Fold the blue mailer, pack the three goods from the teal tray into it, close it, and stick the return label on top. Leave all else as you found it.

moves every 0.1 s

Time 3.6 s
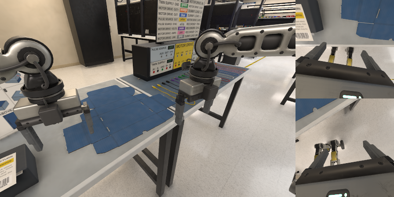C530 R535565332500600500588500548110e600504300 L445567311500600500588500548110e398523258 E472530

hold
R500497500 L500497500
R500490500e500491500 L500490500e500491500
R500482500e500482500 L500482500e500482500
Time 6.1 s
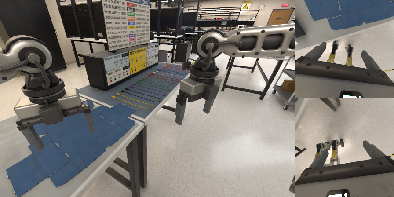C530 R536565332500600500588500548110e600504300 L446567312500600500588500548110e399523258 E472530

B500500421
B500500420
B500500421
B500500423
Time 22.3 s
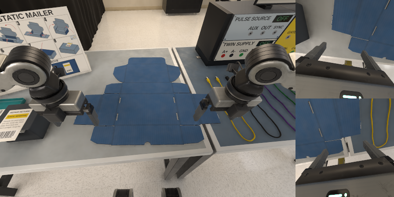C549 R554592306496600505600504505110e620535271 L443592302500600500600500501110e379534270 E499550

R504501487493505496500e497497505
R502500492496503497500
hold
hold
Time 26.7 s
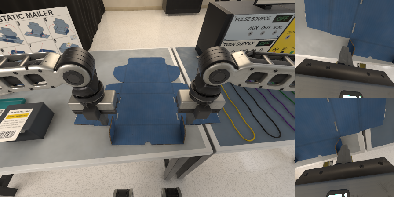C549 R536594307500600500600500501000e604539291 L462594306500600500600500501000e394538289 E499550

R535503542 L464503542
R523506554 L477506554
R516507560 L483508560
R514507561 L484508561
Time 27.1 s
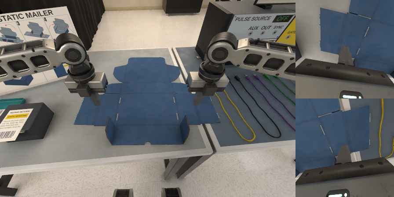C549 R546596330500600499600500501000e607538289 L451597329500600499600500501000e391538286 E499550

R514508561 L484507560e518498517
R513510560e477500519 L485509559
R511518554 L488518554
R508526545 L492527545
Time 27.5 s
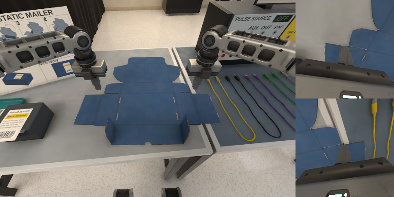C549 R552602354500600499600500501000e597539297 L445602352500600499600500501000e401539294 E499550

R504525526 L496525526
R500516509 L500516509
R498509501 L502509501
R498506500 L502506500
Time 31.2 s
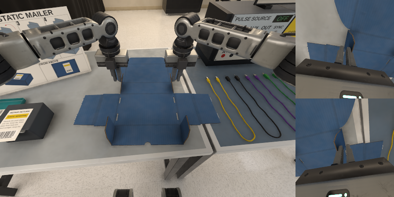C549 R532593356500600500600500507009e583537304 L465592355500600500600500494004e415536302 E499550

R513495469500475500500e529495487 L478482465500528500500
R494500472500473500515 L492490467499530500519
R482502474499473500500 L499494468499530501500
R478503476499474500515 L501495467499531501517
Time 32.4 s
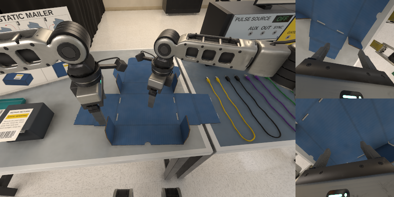C549 R504597335488599501531503595094e577540306 L464585308500600500517500401090e395533290 E499550

R464506499503474505500e477508505 L514518472500517500500
R465509499503476505500e477508504 L505526491499506500500
R470519500501485504500 L500530500
R478528500 L500528501
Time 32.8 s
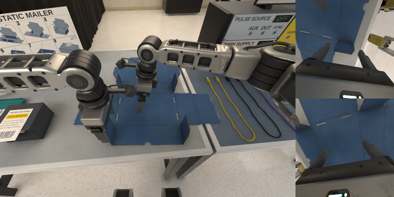C549 R490602335481598499499500600110e567544308 L468595301500600500501500400090e397538291 E499550

R489527500 L501517500
R497520500501500500500 L500506501
R500512500 L500501506
R501512499 L499500512
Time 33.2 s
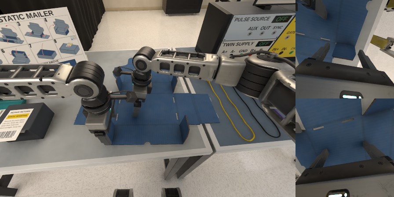C549 R486608335480598500498500600109e563548308 L468600301500600500501500400090e397541291 E499550

L500495513
L500490512
L500487514
L499485517
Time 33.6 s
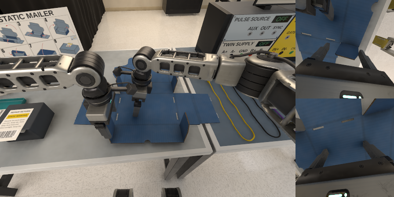C549 R486608335480598500498500600109e563548308 L468596306500600499501499400092e397539292 E499550

L499486521
L499488524
L499491527
L499494527
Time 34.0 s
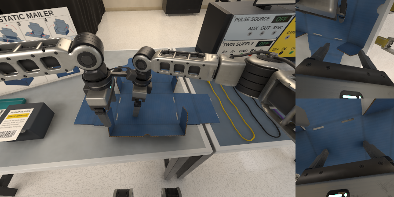C549 R486608336480598500498500600109e563548308 L468590314500600498501498400092e399536294 E499550

L499498527
L499502527
L499505526e505497504
L499508525
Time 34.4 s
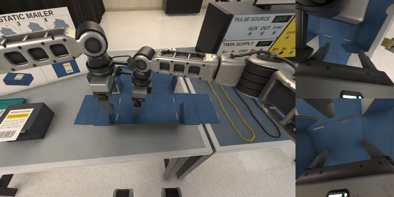C549 R486608335480598500498500600109e563548308 L468589324500600498501498400090e402535296 E499550

L499512524
R502508499 L499513522
R505489498 L499511514
R508467496 L499507506
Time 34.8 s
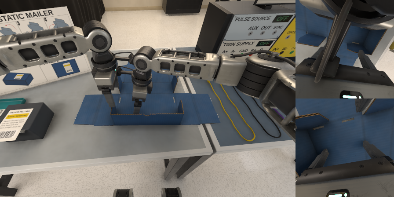C549 R487607334481598499498500600110e564547308 L468592332500600498502498400089e405536297 E499550

R508447494e514472503
R508447489
R505463480
R502483472
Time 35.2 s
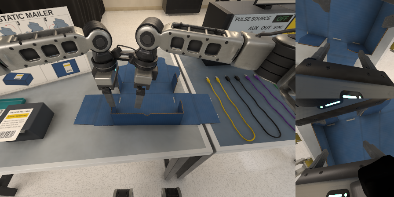C549 R490587329481598500498499600110e570537309 L468592332500600499502499400090e405536297 E499550

R501502472
R500516479
R496533490
R491545499
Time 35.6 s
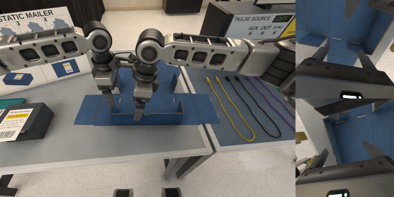C549 R490593320481598500499500600110e571541308 L468592332500600499501499400090e405536297 E499550

R491544506e489518499
R494536508
R497526506
R499518503
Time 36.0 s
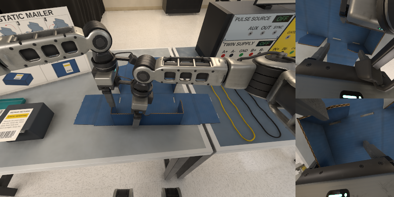C549 R487608323481598500498500600109e568547307 L468592332500600499502499400090e405536297 E499550

R500512501
hold
hold
hold
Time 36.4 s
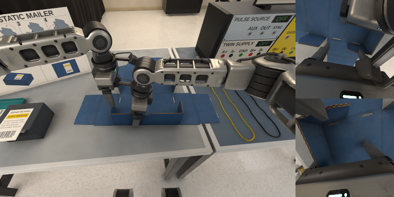C549 R487608323481598502499498600108e568548308 L467592333500600499501499400089e405536298 E499550

L499490502
L499478507
L500482522
L500494537
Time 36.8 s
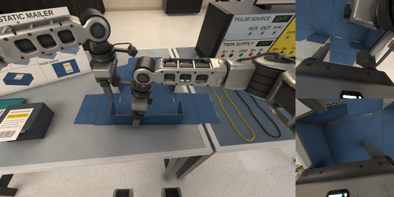C549 R487608323481598502498498600110e568548308 L467586335500600500501500400090e406533299 E499550

L499501545
L498503545
L498509540
L499518534
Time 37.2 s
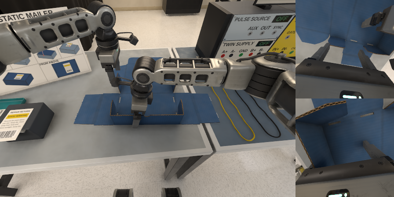C549 R487608323481598502498498600110e568548308 L467587354500600499501499400090e416534304 E499550

L500531521e516511505
L500538507501500500495e506514501
L499528496e496510498
L499510490
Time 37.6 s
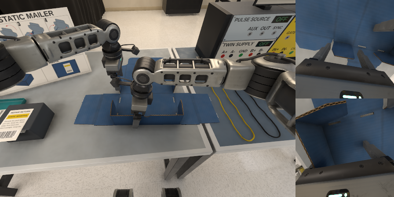C549 R487608323481598502498498600110e568548307 L467599358500600500501500400085e420539304 E499550

L500497490
L501491489
L500488487
L500488483
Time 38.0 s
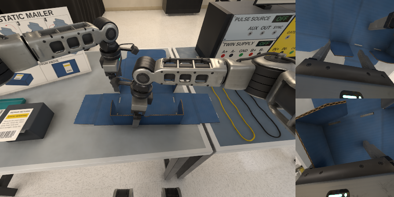C549 R487608323481598502498498600110e568548307 L467595354500600502502502400087e416537303 E499550

L500490480
L500492477
L500494475
L500497474
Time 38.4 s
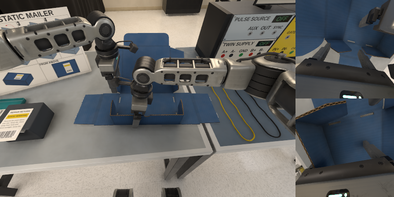C549 R487608323481598502498498600110e568548307 L467590347500600503502503400087e410535301 E499550

L500501474
L500504474
L500507475
L500510477497500500488
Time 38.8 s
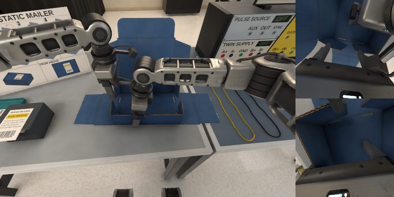C549 R487608323481598502498498600110e568548308 L467589337500600503502503400085e405535298 E499550

L500511483
L500512488497500500482
L499511493
R500508500 L499510495
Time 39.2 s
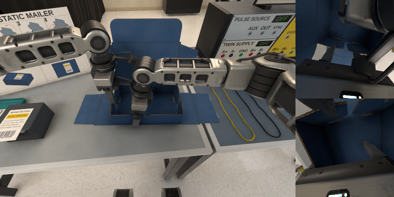C549 R487608323481598502498498600110e568548308 L467591332500600502502502400057e404536297 E499550

R501498499
R502484498 L499510496
R503462497
R506447498499501500491
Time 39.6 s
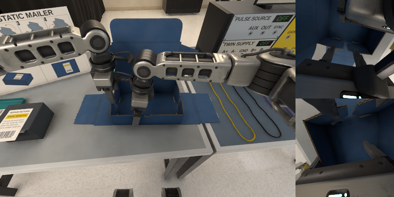C549 R488600322481598500498499600110e569544308 L467591331501600501502501400056e404536296 E499550

R515449500499505499500
R526458502498510498471
R540472505497518497500e530482493
R550486506496524496479e538486488
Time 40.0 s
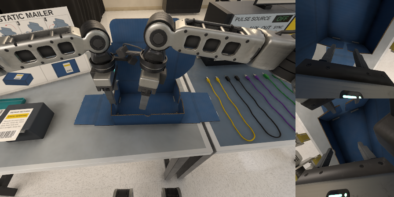C549 R499582323483599501514501599080e578535307 L467591331501600501502501400056e404536297 E499550

R556493506496527495500
R557494507496528495479
R557495507496527495500
R556497507497527495488
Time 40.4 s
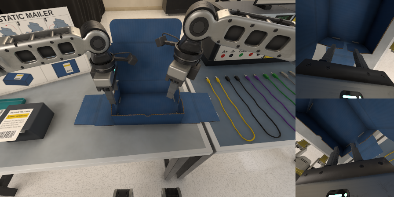C549 R523579325490600501553504585037e595532299 L467591331500600501502501400056e404536297 E499550

R553502508497527495500
R550507509498527496492
R548512509498528497500
R547515509499528498492e523501477
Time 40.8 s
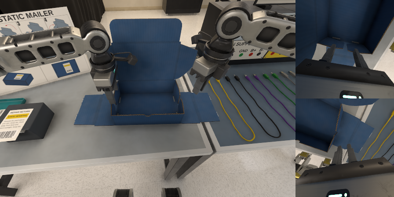C549 R546582329496600500583503556017e607533289 L467591331500600501502501400056e404536297 E499550

R545517509499528498500 Le500501500
R544517509499528498492
R543519509499527498500
R539523508500525498500
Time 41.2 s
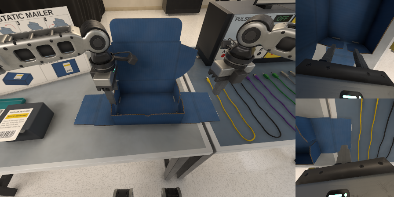C549 R565589333498600500598502517000e615534280 L467591331500600501502501400056e404535297 E499550

R528535505500517498500
R515546503500508499500
R506540501
R501526501
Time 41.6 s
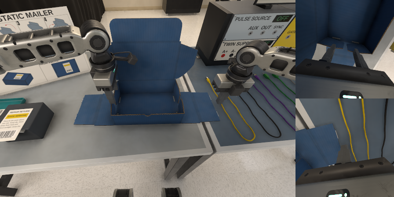C549 R573605334500600500600500501000e616539277 L467591331500600501502501400056e403535297 E499550

R499514501
R498508500
hold
hold
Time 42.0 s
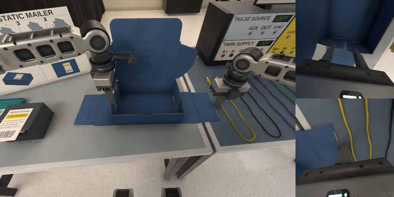C549 R573609334500600500600500501000e616540278 L467591331501600501502501400056e404535297 E499550

R497501504500499500500
R494500508500498500500
R493499508
R495498503
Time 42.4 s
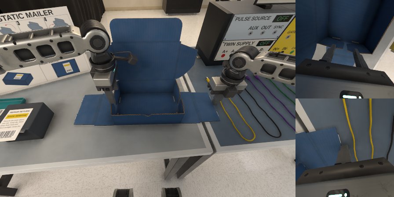C549 R571609336500600500600500503000e614541280 L467591331500600501502501400056e404535297 E499550

R497493500
R497486500500499501500
R494482500500499506500e503490498
R491481500499500511500e506492493
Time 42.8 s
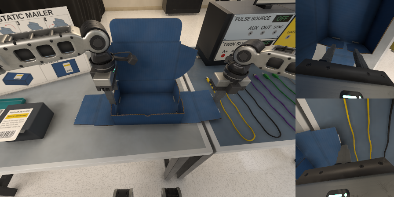C549 R570603336496600500600504503000e615539279 L467591331500600501502501400056e403535297 E499550

R486481500499500515500
R481481499499500518500
R478482499499500520500
R476485500499499521500
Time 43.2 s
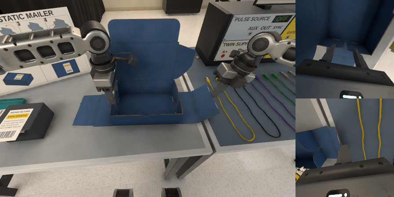C549 R564595336470596499595530502000e617538276 L467591331500600501502501400056e403535297 E499550

R474490500500499521500
R475496500500500520500
R481511499499500518500
R487527500499500515500
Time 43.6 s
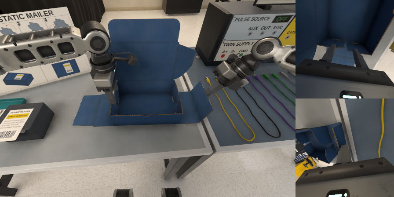C549 R555596336446584498584554503000e618541273 L467591331500600501502501400056e404535297 E499550

R492530500499500509500
R494526500
R492512500500500499500
R491498500500500496500
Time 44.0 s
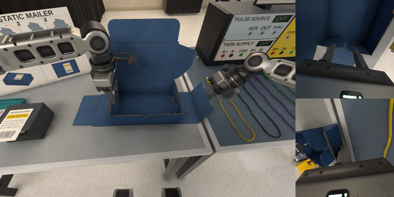C549 R553604336443582498582557502000e617546274 L467591331500600501502501400056e403535297 E499550

R488486500501500494500
R486481500501500491500e497486510
R483479500500500489500e493487515
R481479500500499487510e489488519
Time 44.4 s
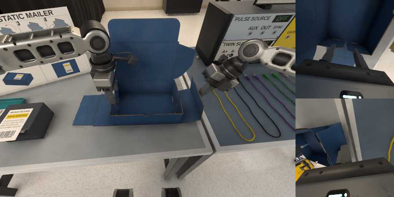C549 R548596336455589499589545502000e616541278 L467591331500600501502501400056e403535297 E499550

R481481499500499484500
R481483500500500482525
R480486500501500481500
R478488500501500481521
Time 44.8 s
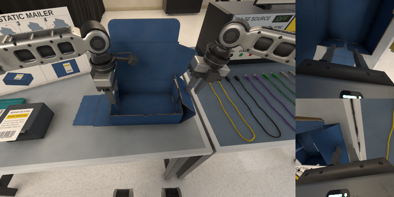C549 R540588335480598500598520503038e608536288 L467591331500600501502501400056e403535297 E499550

R476491499501500481500
R475494499500500482520
R478498500500500488500
R482502500500500495509
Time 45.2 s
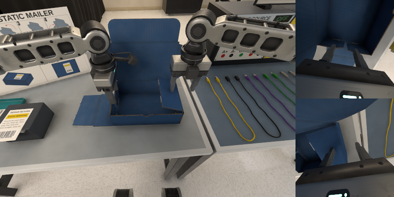C549 R530586335500600500600500503073e594532299 L468591331501600501502501400056e404535297 E499550

R485510500
R487518500500500500483
R490521500503500501500
R495521501506500500486e501506499
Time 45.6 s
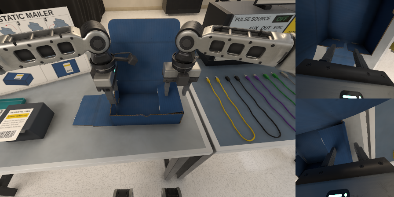C549 R525593335499600503600501503045e590535302 L468591331501600501502501400056e404535297 E499550

R499519501511500500500
R502518501514500500492
R503517501515500500500
R504517501516500500496
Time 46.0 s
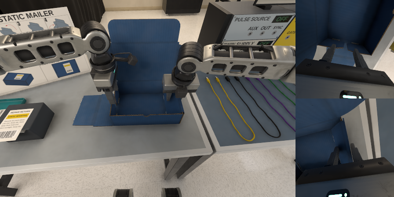C549 R526600335499597524600500503033e593537299 L467591331501600501502501400056e404535297 E499550

R504516501516500500500
R504514500515500500467
R504509500510500500500
R507508500
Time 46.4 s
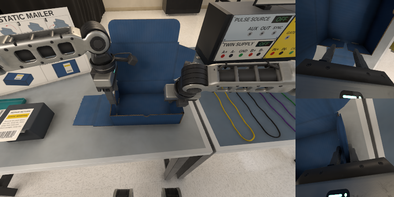C549 R527603335497591542600502504023e597541297 L467591331501600501502501400056e404535297 E499550

R508507500
R510507500
hold
hold
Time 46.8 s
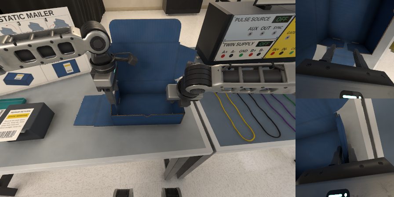C549 R528603335496591542600503504019e599541295 L468591331501600501502501400056e404535297 E499550

hold
hold
R506504501
R506501501
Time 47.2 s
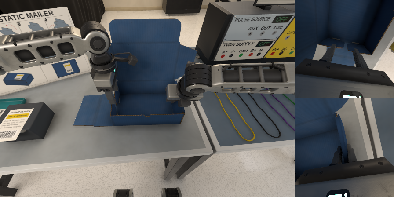C549 R528603335496591542600503503016e599541295 L468591331501600501502501400056e404535297 E499550

R506499501
R503497501
hold
hold
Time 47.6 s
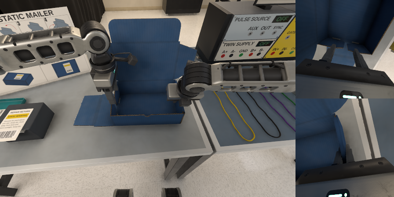C549 R529602335499591541600500503009e599540295 L467591331500600501502501400056e404535297 E499550

hold
R500504501504500500509e500500500
R499509500508500501500
R499511500507499501500
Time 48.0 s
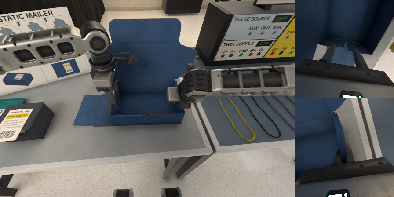C549 R529604335498588548600500503010e599541295 L467591331500600501502501400056e403535297 E499550

R499513500
R499514500500500500509
R499514500
R499515500
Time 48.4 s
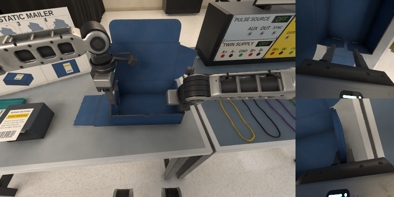C549 R529606335498588548600500503010e599543295 L467591331501600501502501400056e403535297 E499550

R499516501
hold
R500514501
R500510501
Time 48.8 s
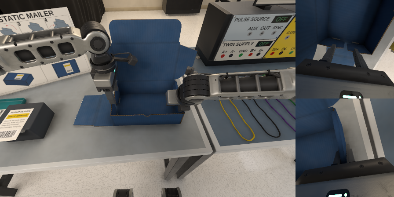C549 R529606335498588547600500503010e599543295 L467591331501600501502501400055e404535297 E499550

R500505501
R499504501
hold
hold
L502507499
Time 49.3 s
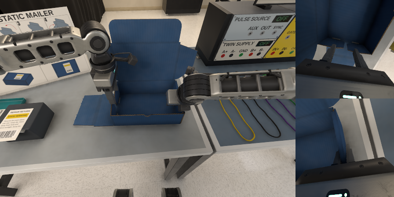C549 R529606335498588547600500503010e599542295 L467591331500600501502501400055e403535297 E499550

L504504499
L503493499
L498482499499498500460
L486482500500489500460
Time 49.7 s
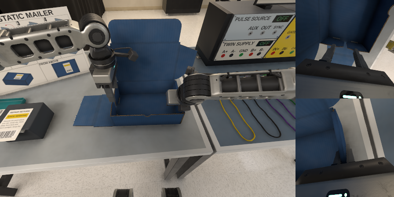C549 R529606334498588547600500504010e599542295 L467586330500600500505500400041e404534297 E499550

L474491500500479500460
L468497500500474500475
L468499500500473500500
L469501500500473500500
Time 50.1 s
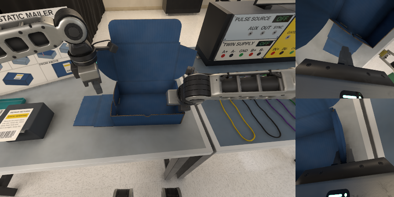C549 R529606334498588547600500504010e599542295 L454584330500600501542500409000e395533291 E499550

L470503500499473500500
L470503500499473500500
L470504500500473500500e484497483
L470505500500474500500
